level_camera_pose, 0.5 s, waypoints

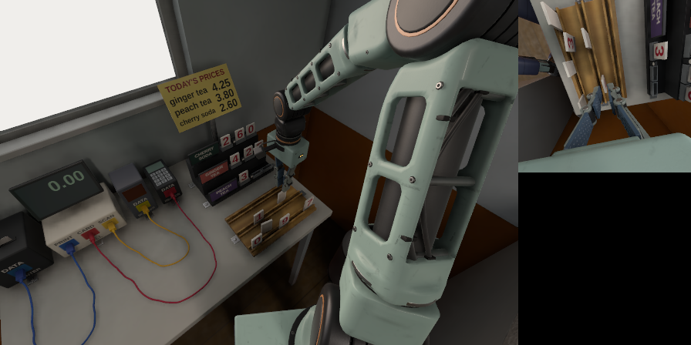R 73 569 467, 0 100 1, -66 0 75, 16. Base. Head -5 48. Camera 665, 0 74 67, 100 0 0
R518642367500600501434500575016 B500500500 E500500

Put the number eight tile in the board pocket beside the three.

R519652367501600500433500574016
